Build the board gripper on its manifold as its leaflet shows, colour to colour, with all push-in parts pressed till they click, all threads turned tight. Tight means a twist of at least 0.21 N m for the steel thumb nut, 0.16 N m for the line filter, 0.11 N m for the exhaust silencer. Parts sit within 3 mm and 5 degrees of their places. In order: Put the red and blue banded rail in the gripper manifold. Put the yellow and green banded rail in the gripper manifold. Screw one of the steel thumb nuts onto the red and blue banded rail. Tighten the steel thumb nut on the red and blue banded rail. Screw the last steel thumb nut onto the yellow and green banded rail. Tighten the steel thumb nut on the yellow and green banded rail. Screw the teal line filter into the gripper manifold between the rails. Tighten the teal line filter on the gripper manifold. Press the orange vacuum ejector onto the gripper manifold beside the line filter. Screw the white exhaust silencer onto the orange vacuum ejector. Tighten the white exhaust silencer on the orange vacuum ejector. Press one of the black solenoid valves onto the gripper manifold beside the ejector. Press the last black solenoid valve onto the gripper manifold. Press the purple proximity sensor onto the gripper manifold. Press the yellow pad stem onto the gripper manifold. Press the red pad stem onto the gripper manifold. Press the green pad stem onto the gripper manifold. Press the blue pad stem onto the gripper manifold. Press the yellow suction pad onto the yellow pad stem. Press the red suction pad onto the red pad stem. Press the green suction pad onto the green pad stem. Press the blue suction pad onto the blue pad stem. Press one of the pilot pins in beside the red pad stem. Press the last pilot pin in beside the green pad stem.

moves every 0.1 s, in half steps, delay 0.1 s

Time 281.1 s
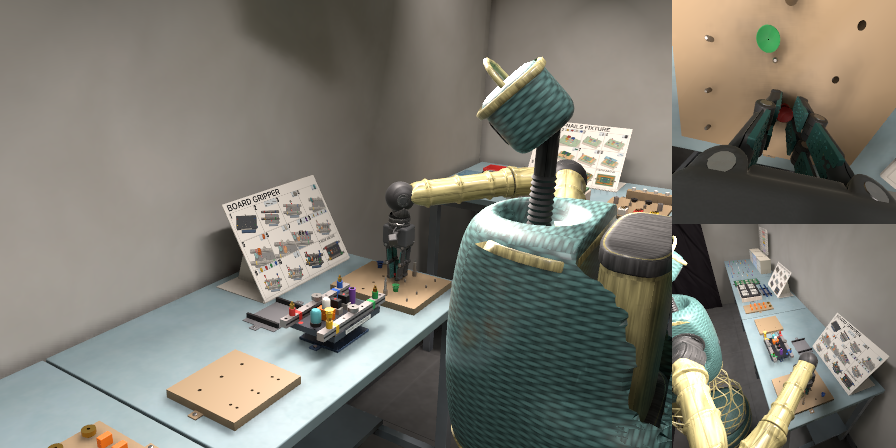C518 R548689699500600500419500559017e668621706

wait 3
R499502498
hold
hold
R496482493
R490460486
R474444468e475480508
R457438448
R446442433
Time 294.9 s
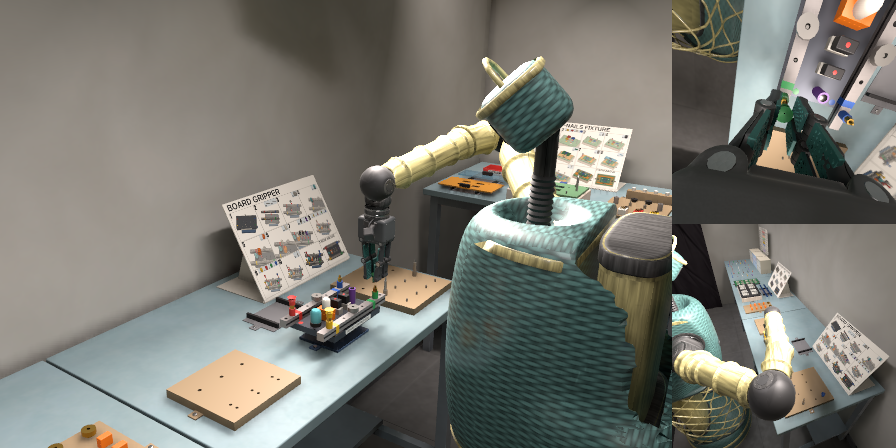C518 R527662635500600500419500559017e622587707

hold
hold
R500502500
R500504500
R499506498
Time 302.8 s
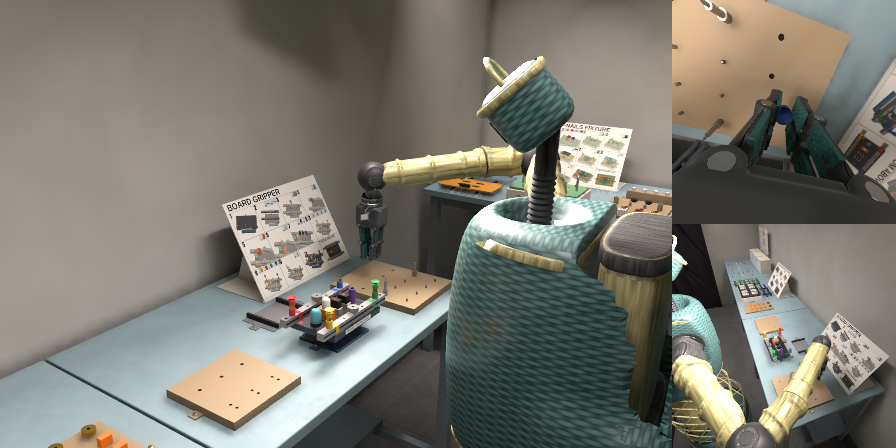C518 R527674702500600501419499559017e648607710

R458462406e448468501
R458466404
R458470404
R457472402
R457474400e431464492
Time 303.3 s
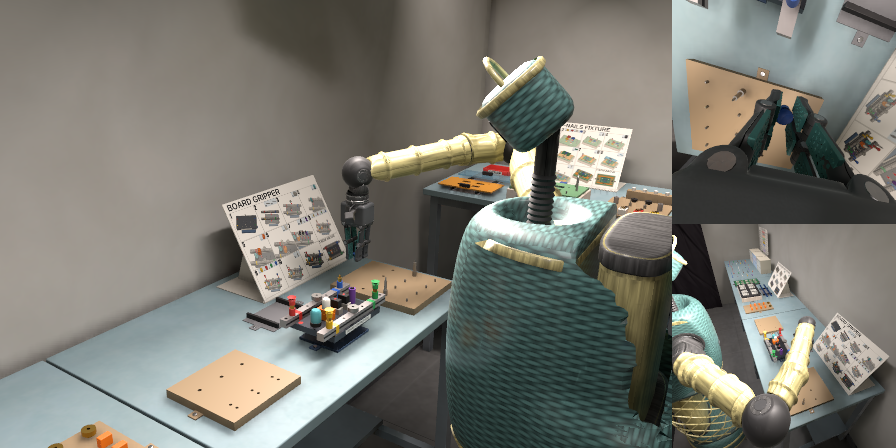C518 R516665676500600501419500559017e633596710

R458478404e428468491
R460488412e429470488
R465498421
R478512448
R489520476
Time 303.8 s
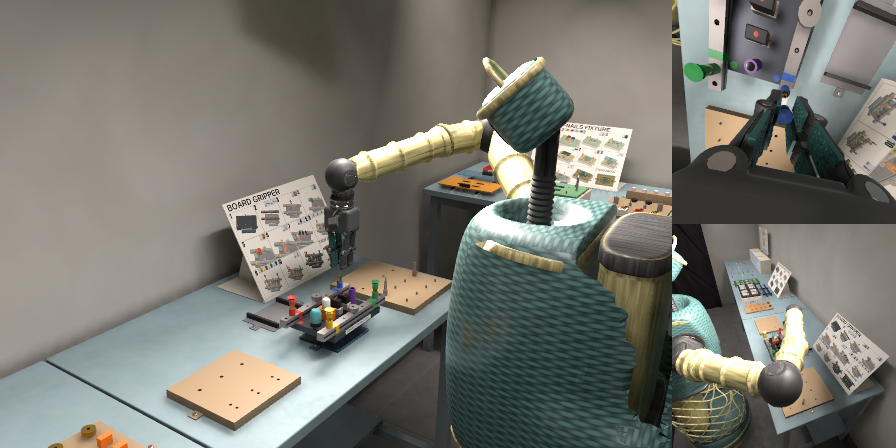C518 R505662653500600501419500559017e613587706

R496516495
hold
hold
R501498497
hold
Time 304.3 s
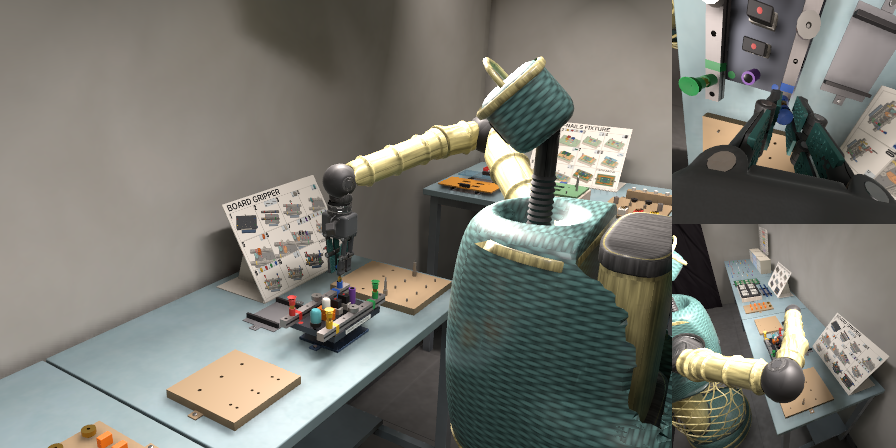C518 R505664651500600500419500559017e610587706

R500502500
R499504498
R499506498
R499510498
R500512500498500501500
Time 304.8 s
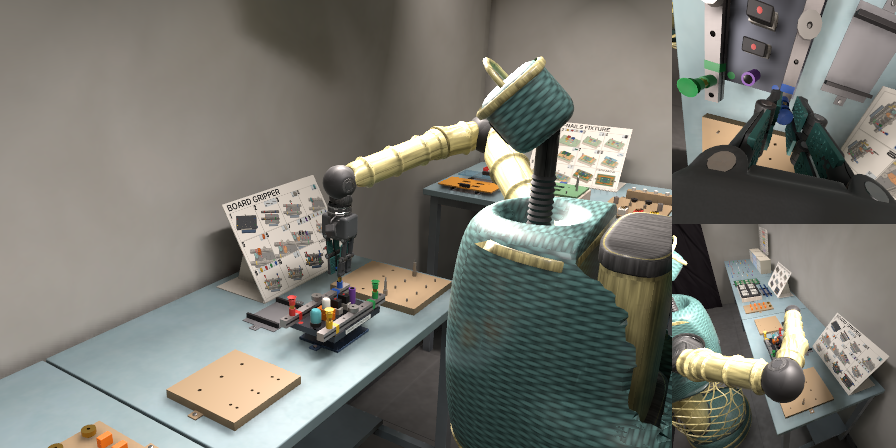C518 R505665651500600500419500559017e610587706

R500510500
R499514498
R499512498
R499514498
R499518498
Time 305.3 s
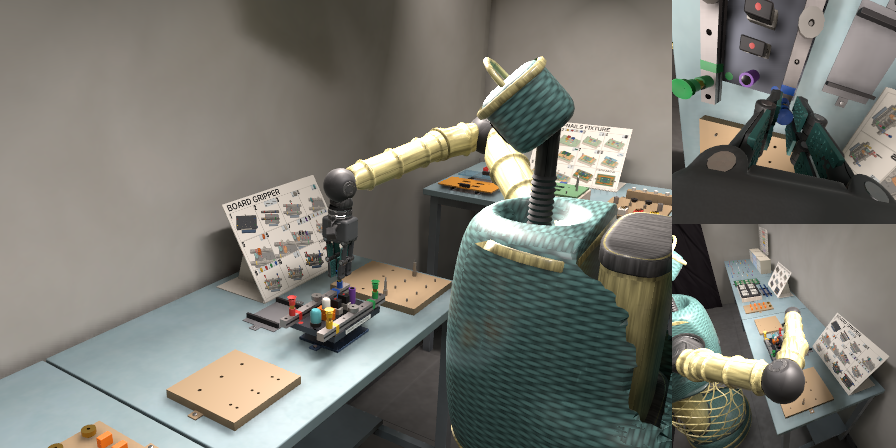C518 R505667651500600500419500559017e610588706

R499522498e495514506
R499526498e495516506
R498500501500500500500
R499500498
R499500498
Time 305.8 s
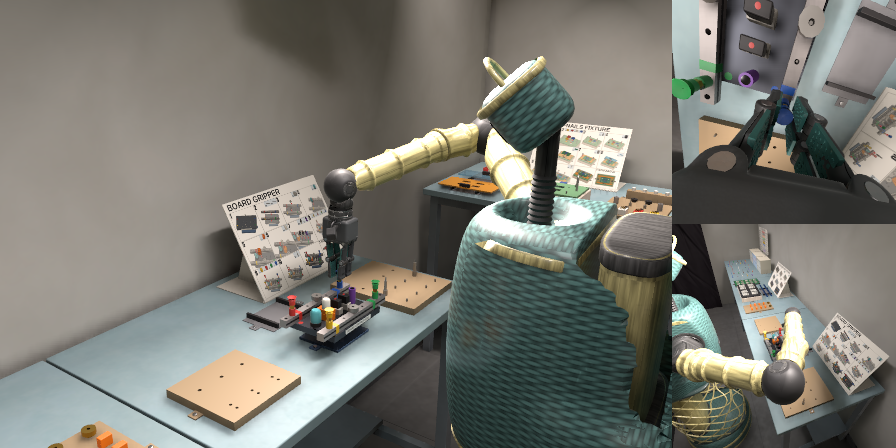C518 R505668651500600500419500559017e610588707

hold
hold
hold
R499498498
R499496498
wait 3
R499498498500500500513
hold
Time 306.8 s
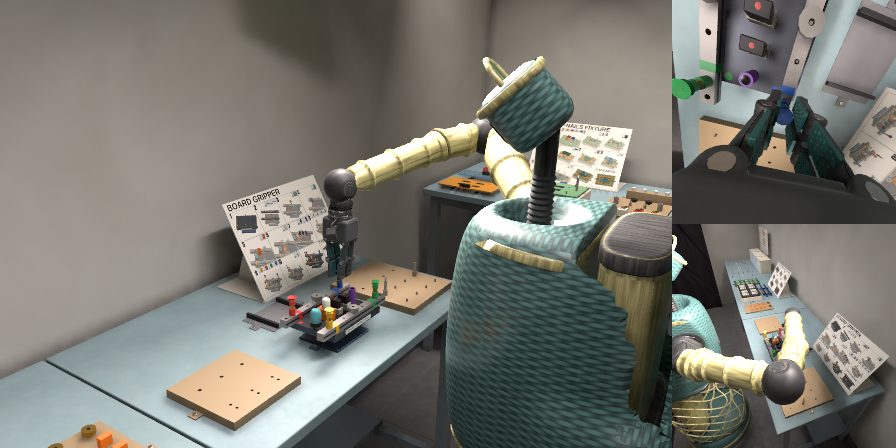C518 R505668651499600500419500559017e610588707

R499500498
hold
hold
hold
hold
hold
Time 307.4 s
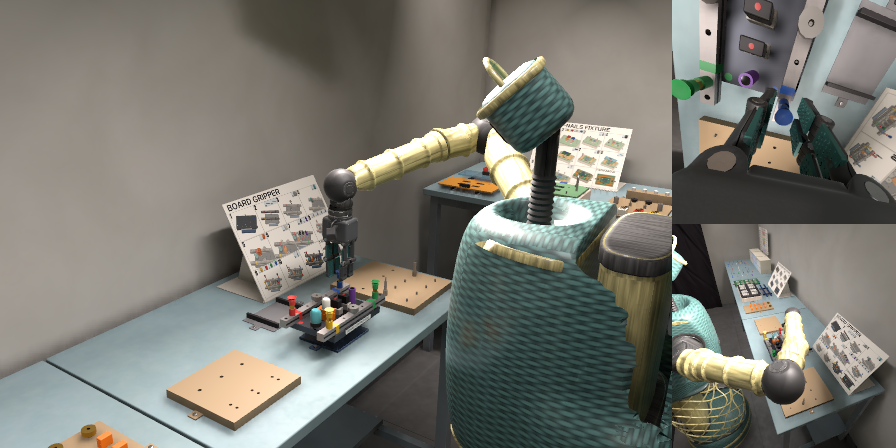C518 R505668651499600500419500559030e610588707

R502484499
R507468502
R523464514502500499500
R541472525
R562492537e577524512
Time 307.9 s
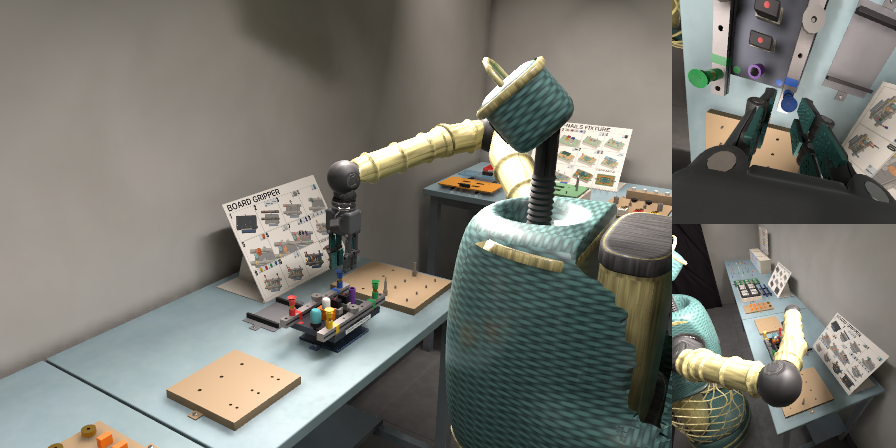C518 R508662653500600500419499559030e614586706

R572512545e588540515
R574530544e588548513
R570540543499500498495
R564546539
R556544533
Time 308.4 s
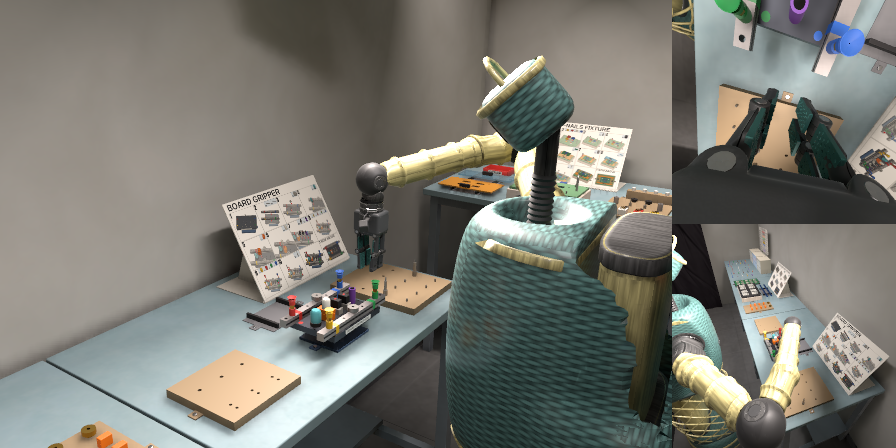C518 R527668665500600500419500559025e637596709

R538536522
R520526511
R507514502
R502504499
hold
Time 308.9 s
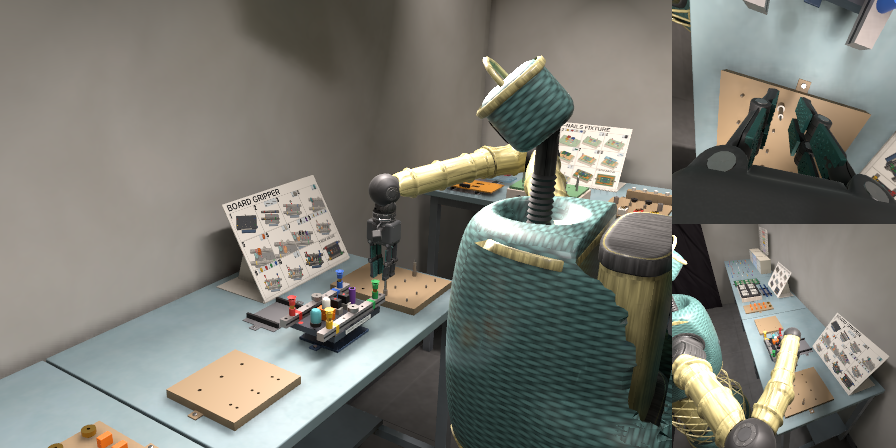C518 R535675669500600500419500559025e648604709

hold
R497510499
R499524498
R500536500e497520505
R500542500e497520505
R500546500
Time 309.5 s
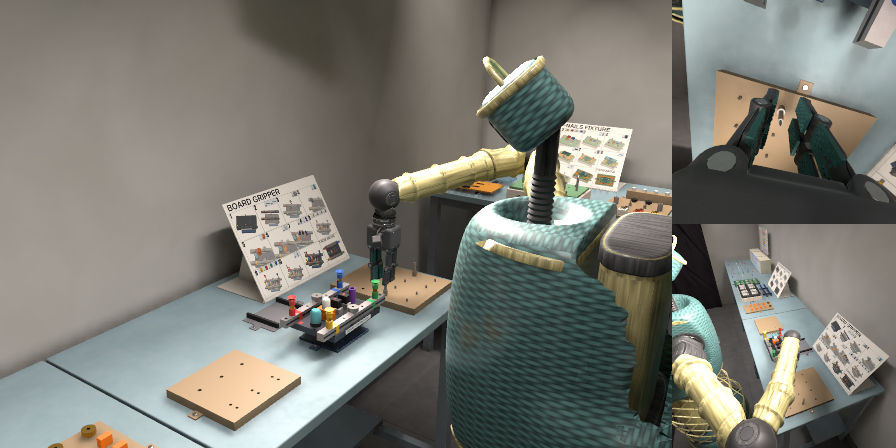C518 R535680669500600500419500559025e647606710

R499542498
R499534498
R500524500
R502512499
hold
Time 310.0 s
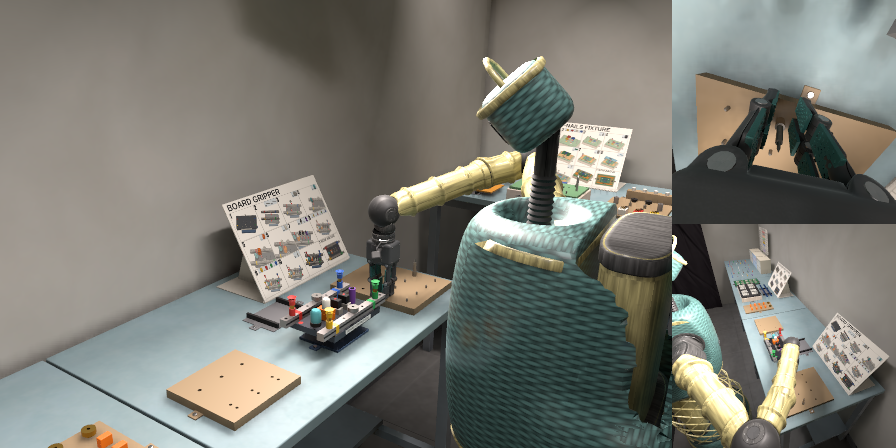C518 R535691670500600500419500559025e645608711

hold
R497498499500500500475
hold
hold
hold
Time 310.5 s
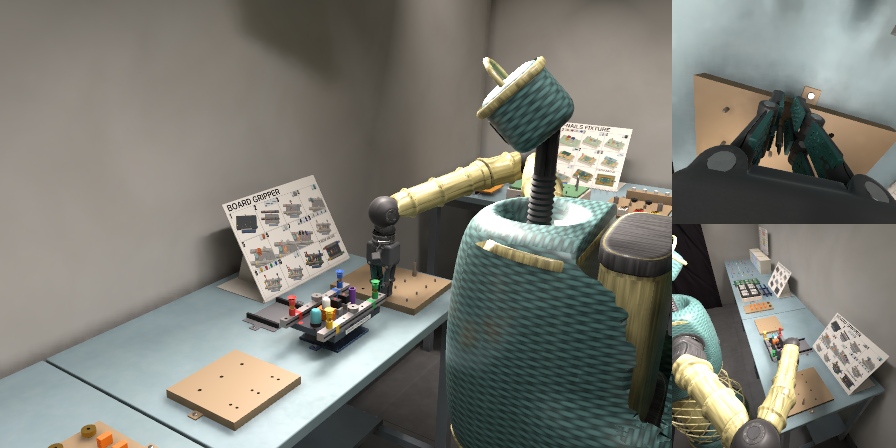C518 R535691670500600500419500559012e645608711

hold
hold
R500482500
R499464498
R496444495
R490430488e497478497
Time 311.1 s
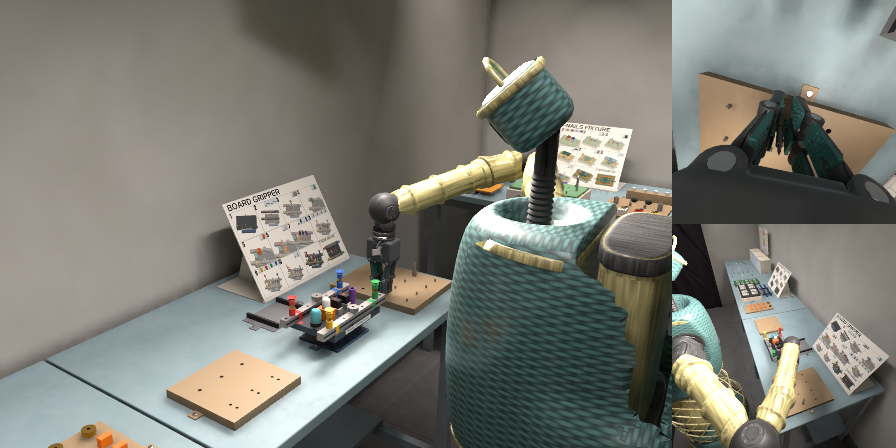C518 R535687670500600500419500559011e646607710

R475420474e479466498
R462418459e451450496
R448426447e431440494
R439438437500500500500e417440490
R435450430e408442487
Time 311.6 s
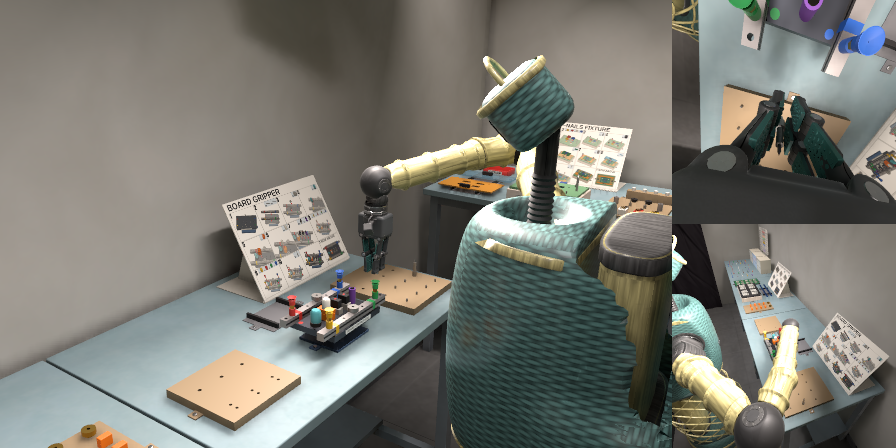C518 R527667661500600500419500559011e637596709

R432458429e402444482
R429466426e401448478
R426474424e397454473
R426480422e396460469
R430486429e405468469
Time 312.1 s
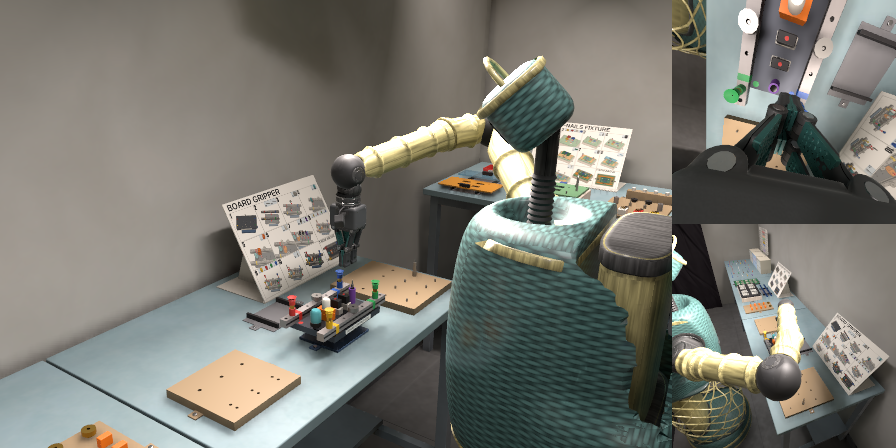C518 R508656642500600500419500559000e609581704

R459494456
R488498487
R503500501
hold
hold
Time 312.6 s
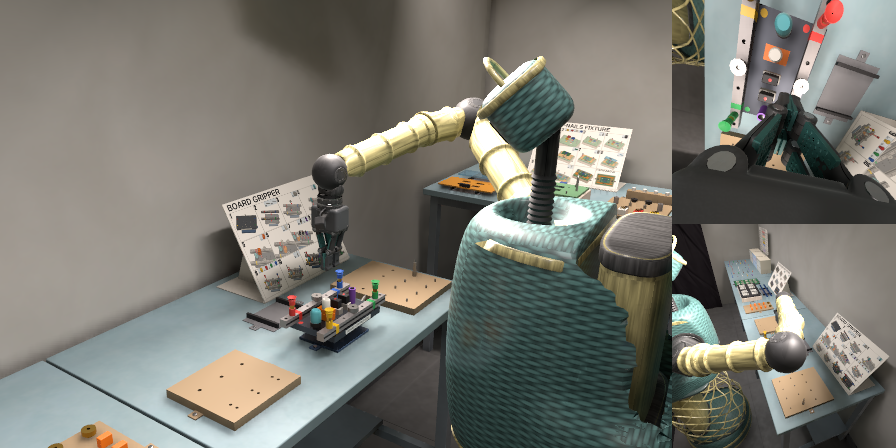C518 R499654632500600500419500559000e596576699

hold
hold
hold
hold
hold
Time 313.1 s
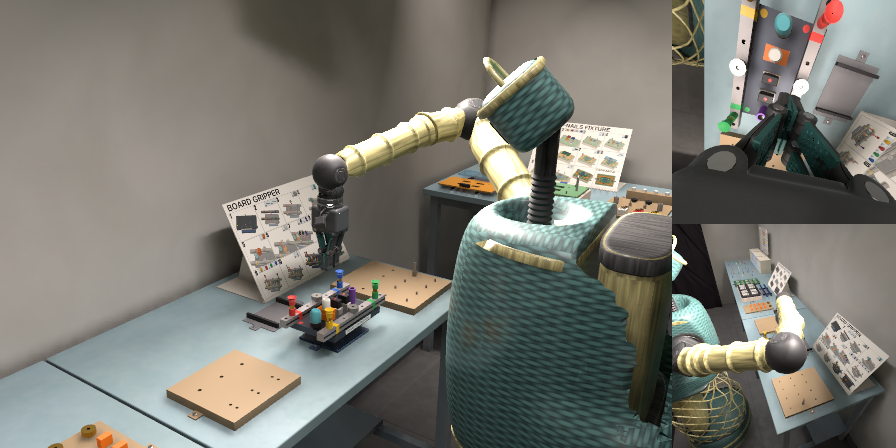C518 R498654632500600500419500559000e596576700

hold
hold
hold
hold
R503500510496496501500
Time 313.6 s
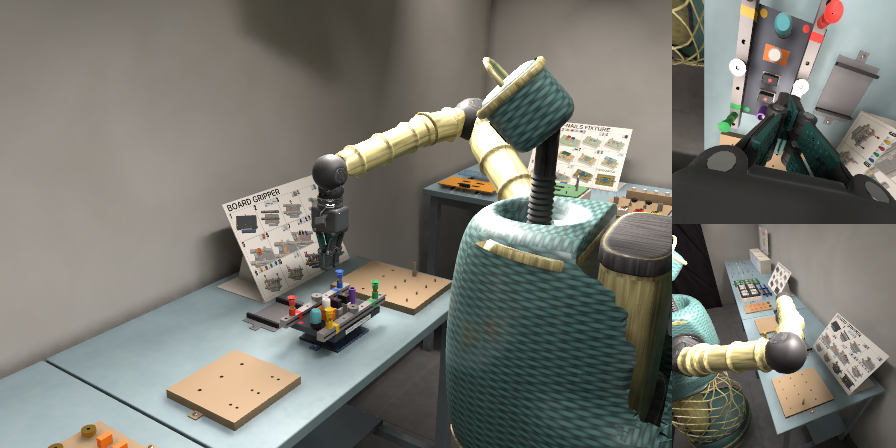C518 R498654632500600500419500559000e596576700

R509502522489492504500
R515502535481486508500
R517504543478482509500
R518504553475480508500e576568535
R520504559473480508500e576570531
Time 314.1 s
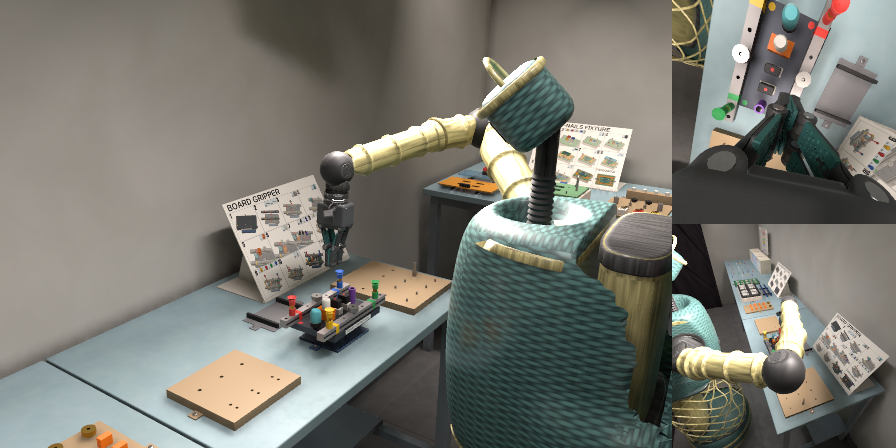C518 R501655639496599487414503550000e608585705

R524506566473482508500e579568526
R528506571474480510500e577566520
R527508575476480510500
R527510575475480508526
R524520572475480508500
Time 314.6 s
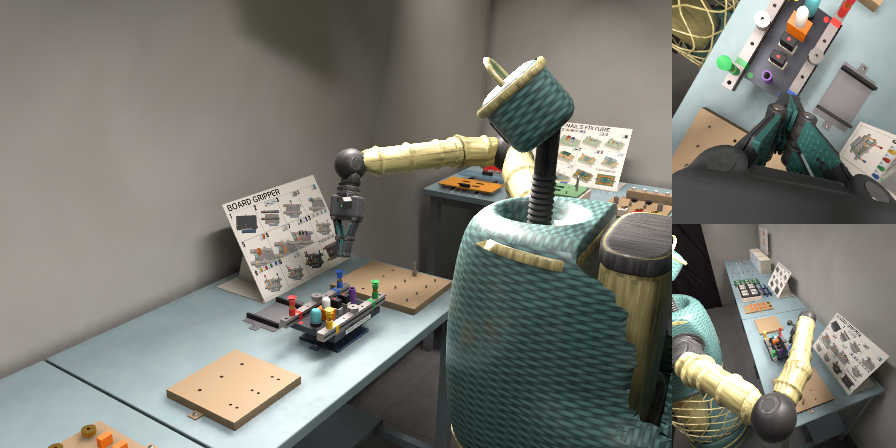C518 R508656658492592462405505532000e629603711

R518534566476480510500
R509552558475480508500
R505564551475482508500e504550507
R503566543477484507500
R504564534483486505500
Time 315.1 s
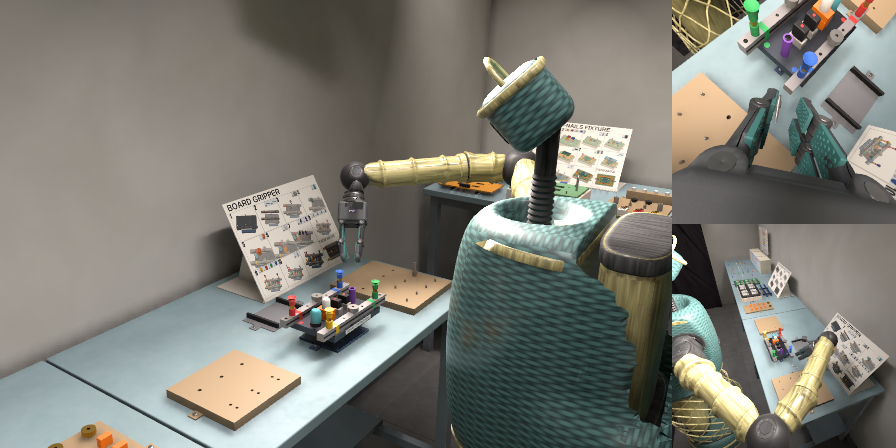C518 R513667675494580440401502512026e636616713

R500558506491492505500
R498552480
R500542465
R498536465
R497530471
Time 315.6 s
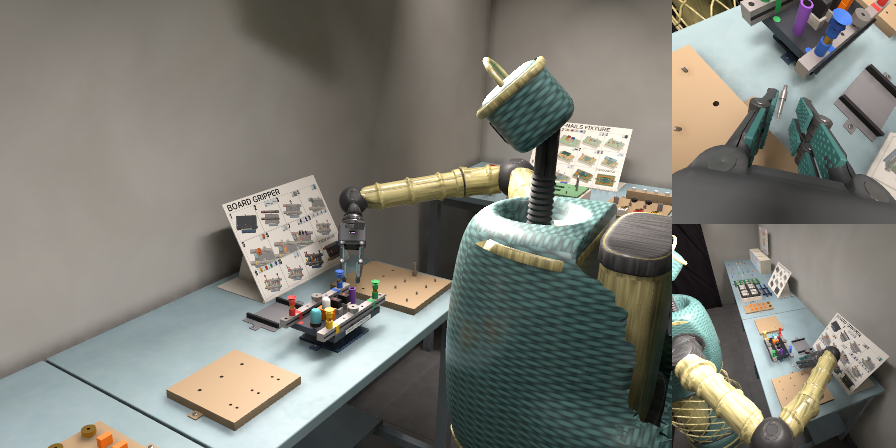C518 R513682676496574433400500506026e634622714

R499522477
R500510487
hold
hold
hold
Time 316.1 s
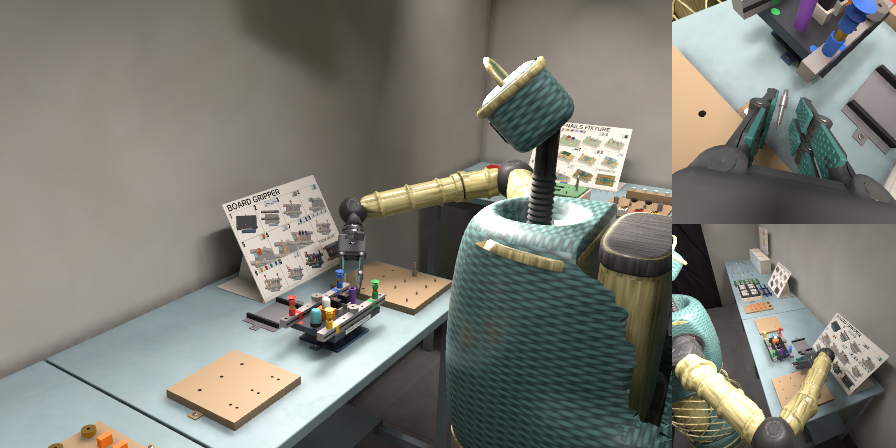C518 R513688671496574433400500506026e634623714

R499500496
R498504492
R499506490
R499508490
R500508492e498508501
R500506492499500498500e496512501
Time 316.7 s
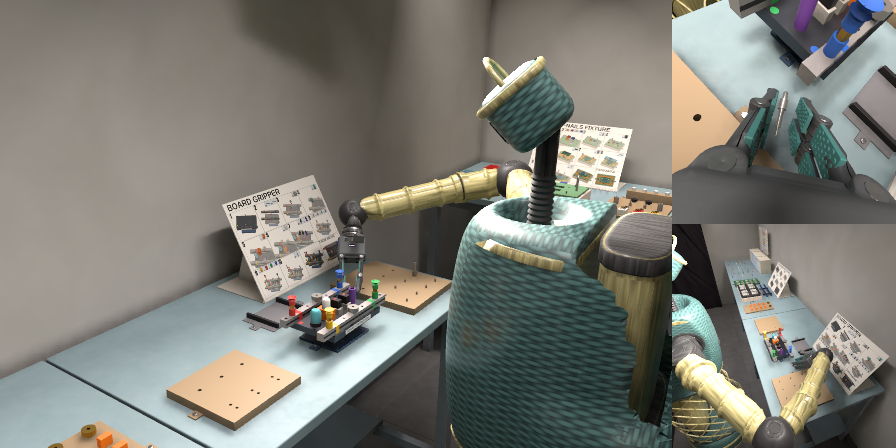C518 R512689669496574433400500506026e633623714

R500506492e498504501
R499508490e494500500
R499506490
R499506490
R500508492
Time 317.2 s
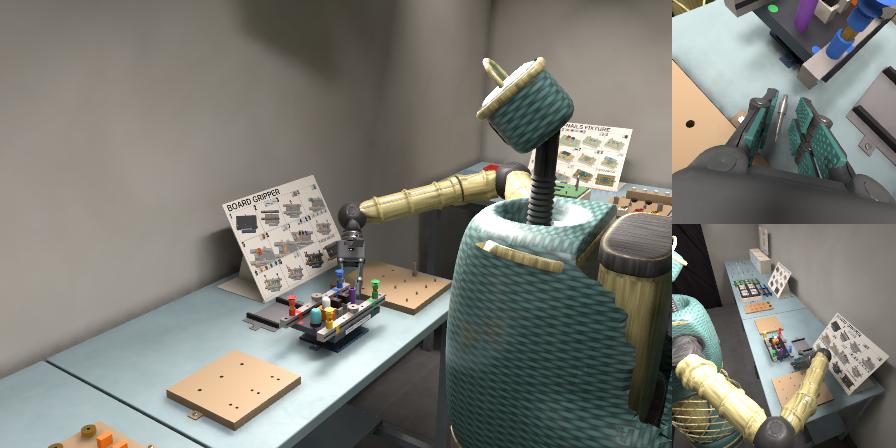C518 R512691667496574433400500506026e632624714

R500506492
R500504492
R500504494
R498504494
R499502496
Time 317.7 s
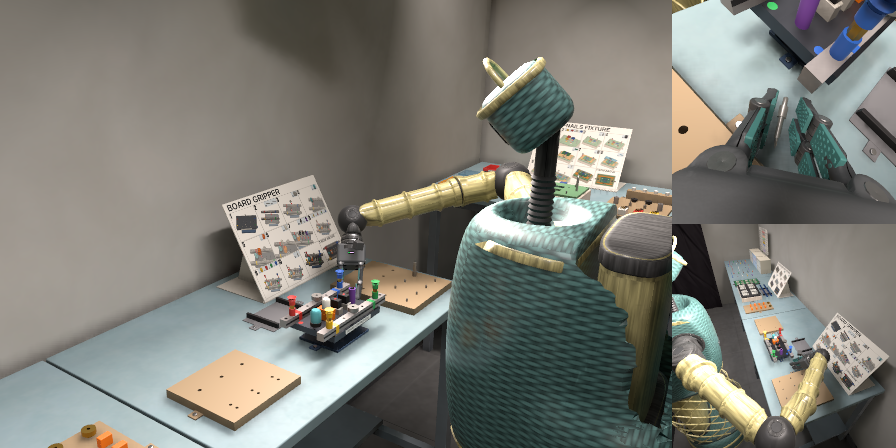C518 R512693665497574433400501506026e632625715

hold
hold
R500500500500500500474
hold
hold
hold
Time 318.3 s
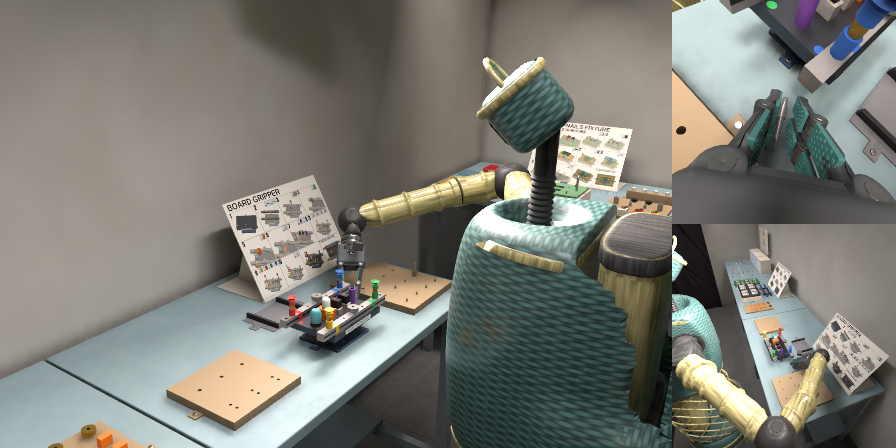C518 R512693665496574433400500506007e631625715

hold
hold
R500490506
R500480515
R501472523
R500468527
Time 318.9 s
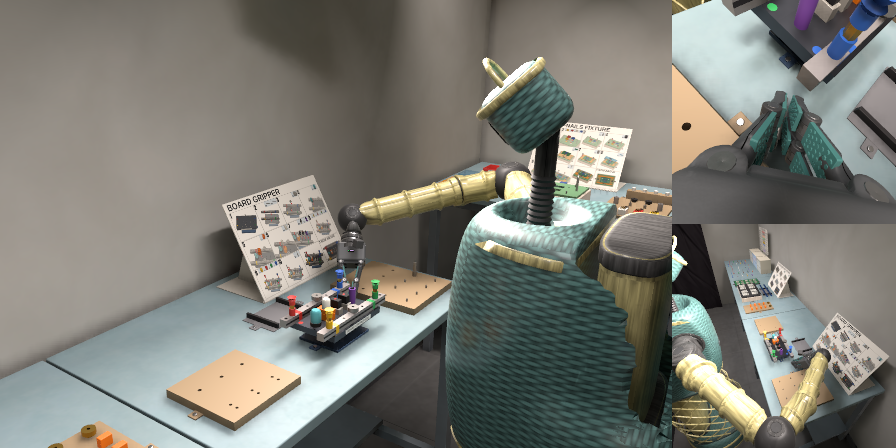C518 R512691667496574433400500506007e632624714

R500462534
R500454535502500499500
R502448527510500497500
R502442514517502495500e508476498
R503432495525506492500
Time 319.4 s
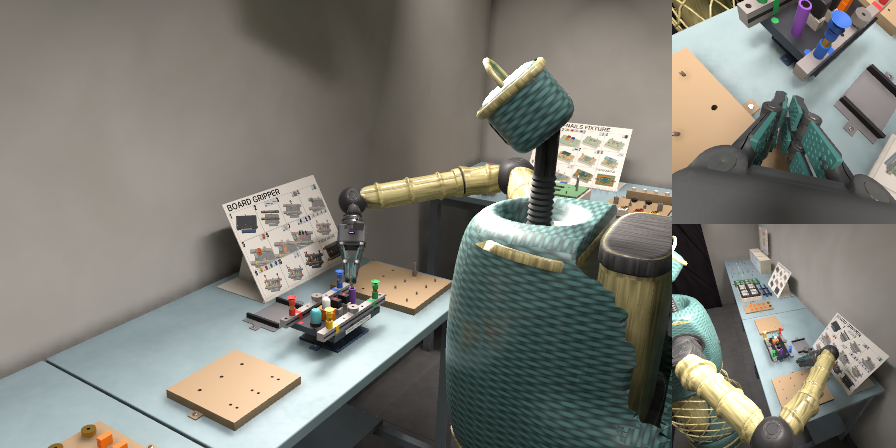C518 R513680676497576435400501506007e634620714

R502424480531508491500
R501418470534508489500
R498420465534506489500
R485436452532506490500e455442491
R470452436532508490500e434440489
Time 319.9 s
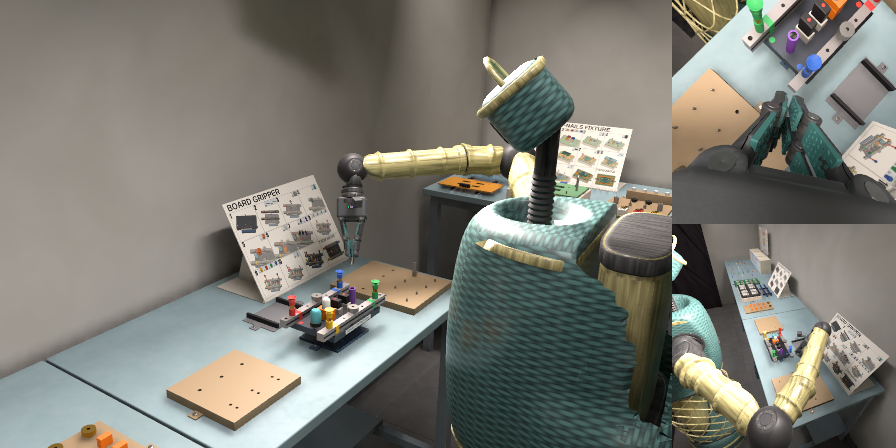C518 R513660671500591459401506514007e633607712

R459466423534508489500e411428482
R453472414534508489500e396424474
R450478413532508490500e386422464
R448484413532508490500e377422454
R444488415533508492500e372424443
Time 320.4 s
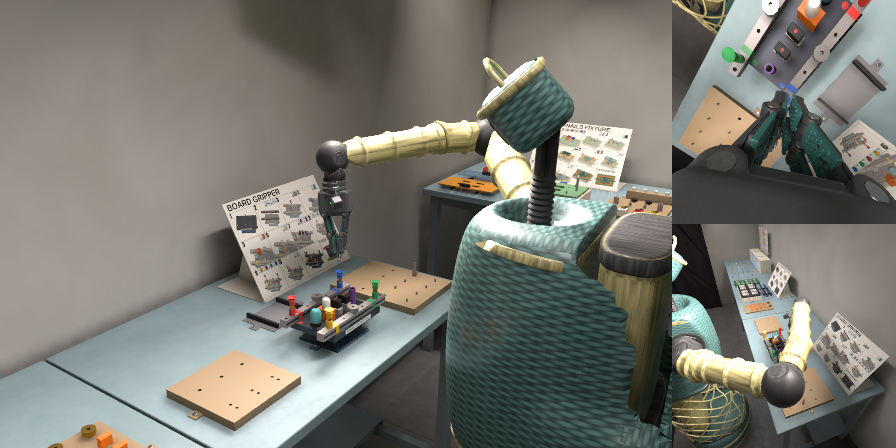C518 R502650650507599489403510524007e608587706

R444492413533508492500e370428431
R444494415532508490500e368430419
R445494417532508490500e371436408
R446494418533508492500e375446400
R446494418533508492500e380452390
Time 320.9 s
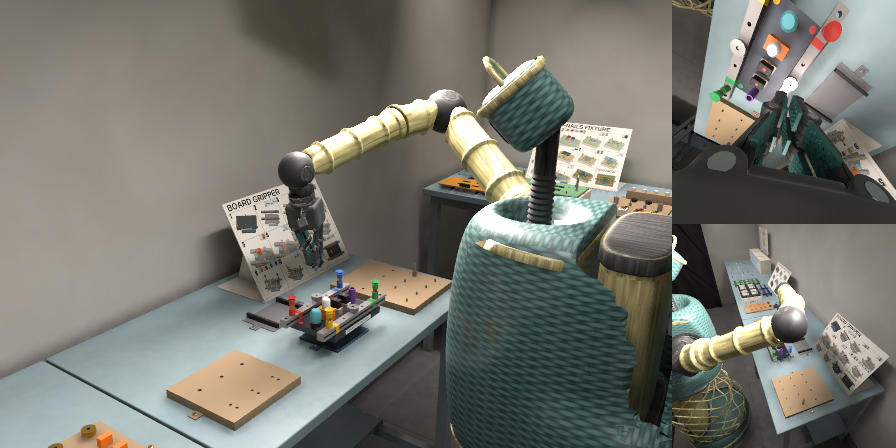C518 R487648627518597519407510535007e572568686

R449498424533508492500e387460384
R452506427535506491500e393472382
R454516433535506491500e397486383
R458526438532508490500e403498383
R463532447532508490500e411508387
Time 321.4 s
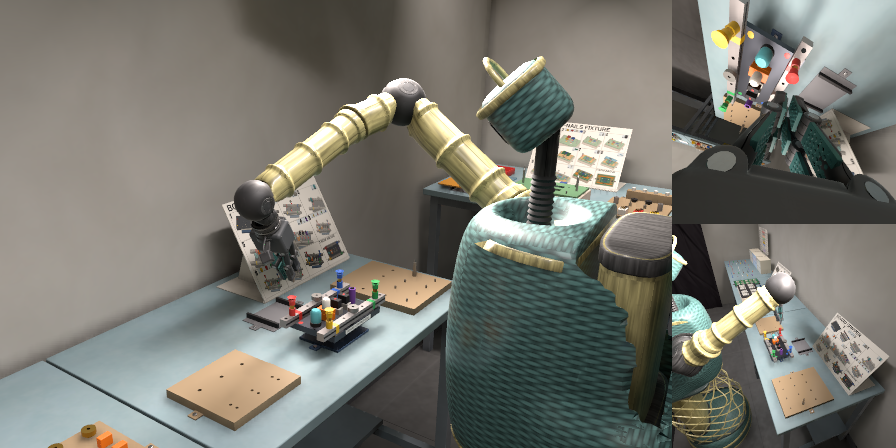C518 R473649607528584547410505544007e541559655

R469534455531506492500
R484542476524504495500e448504413
R501548496516502497500e472492431
R507546508506502500500e488486449
R507544508e495486462
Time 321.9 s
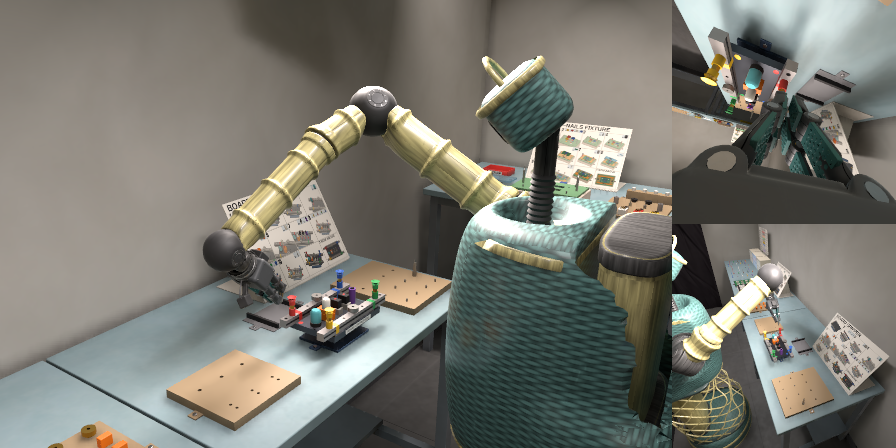C518 R467660598537567564413500550007e523560630

R504536507498500501500e496496480
R506528505
R503514503
hold
hold
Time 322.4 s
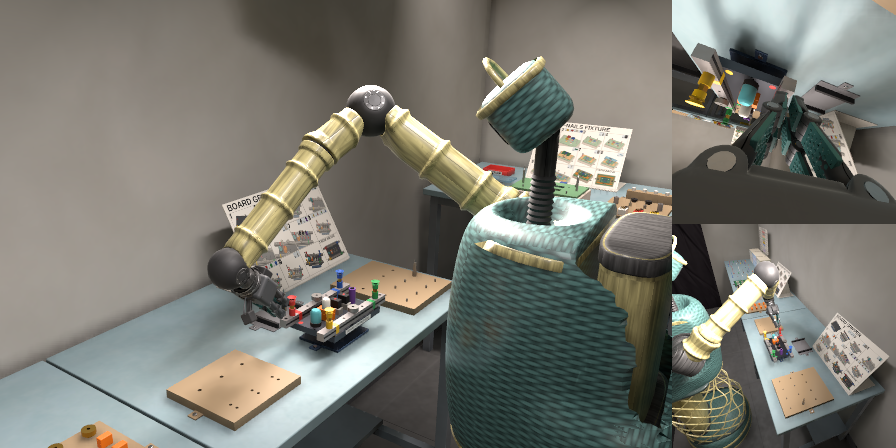C518 R468669600537567564414500550007e522559624

hold
R503504501
R505506503
R505506503
hold
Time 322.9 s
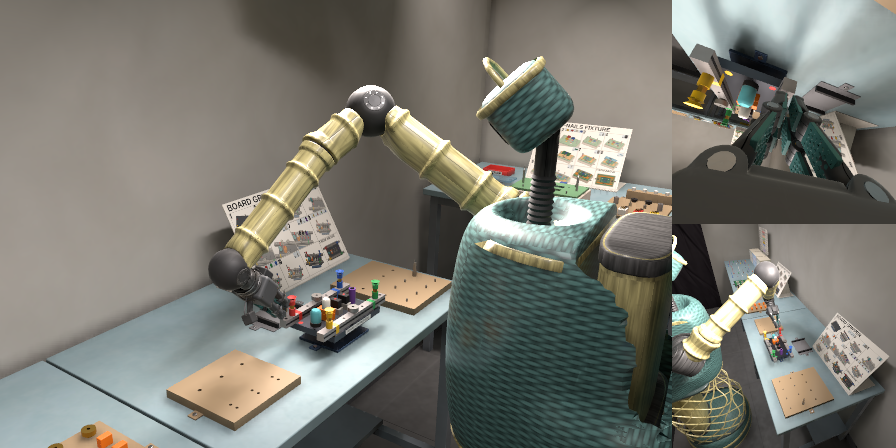C518 R469670600537567564414500550007e522559625

R503502501
hold
hold
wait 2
R500502500
R500504500
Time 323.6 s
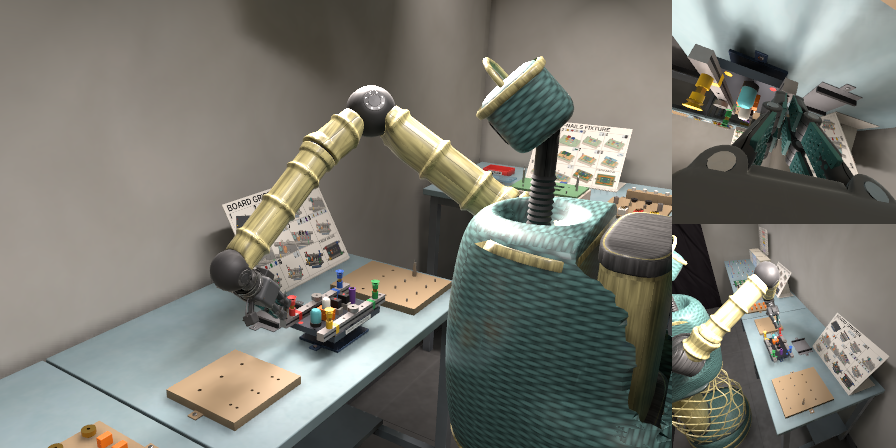C518 R469670600537567564414500550007e522559625

R500506500
R500506500
R502506499
R501506497
R499506498
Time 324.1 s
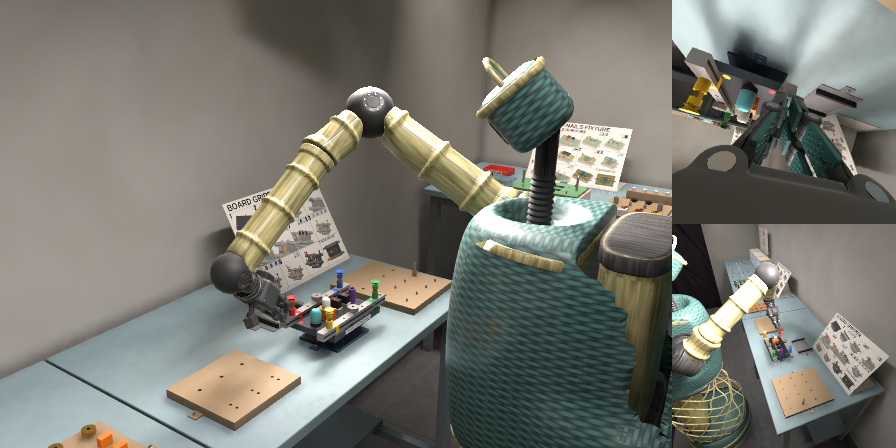C518 R469672600537567564414500550007e521560625

hold
R500504500
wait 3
R499506498
R500510500
R500512500
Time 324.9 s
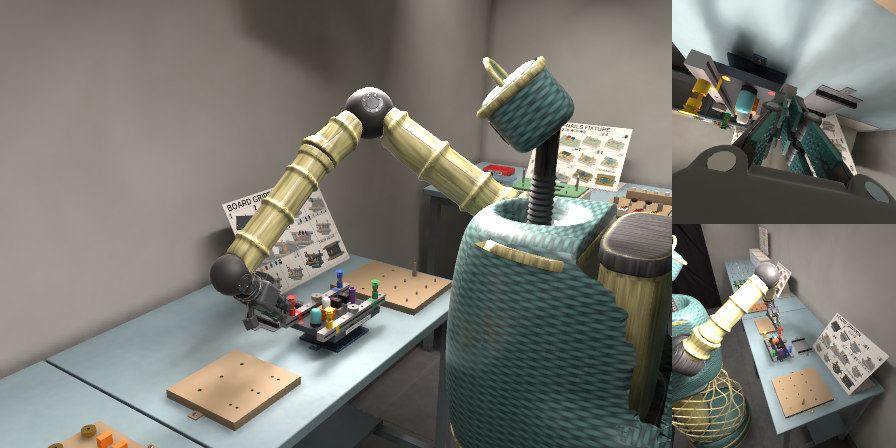C518 R469673600537567564414500550007e521561624

R502512499
R503514501
R501516502
R501518502e495514512
R501516502
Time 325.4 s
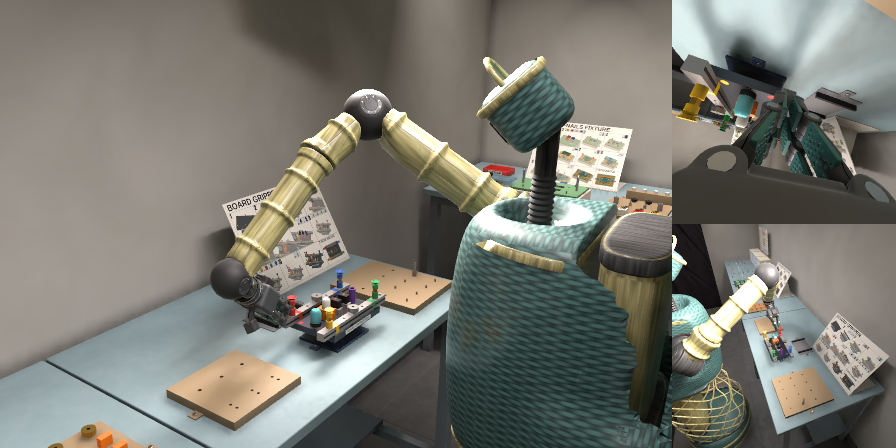C518 R469675600537567565414500550007e520562624

R503520501
R503522501
R503522501
R503526501
R500500500498500501500
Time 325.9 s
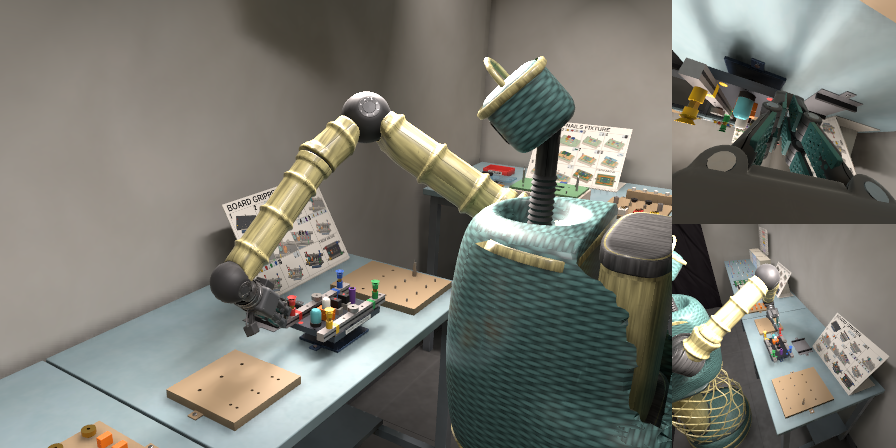C518 R469676600538566566414499550007e519563623

R501500502
hold
hold
hold
hold
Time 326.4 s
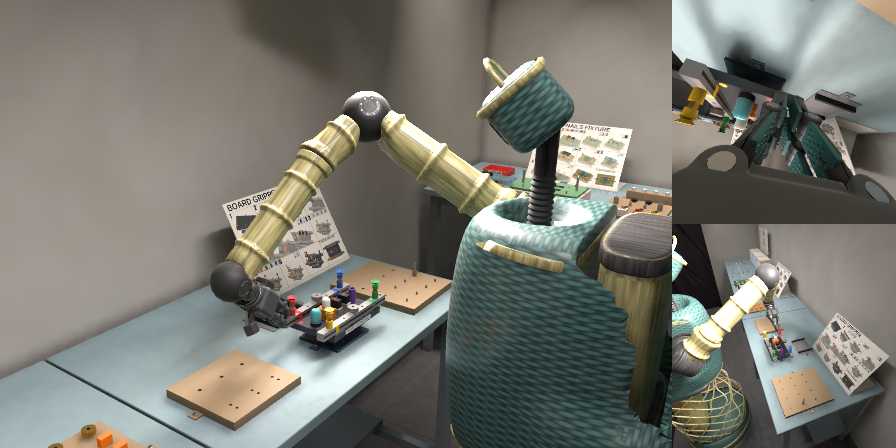C518 R469676600537566565414499550007e519562623

R503498503498500501500
R503496503
hold
hold
hold
R501500502502500499518
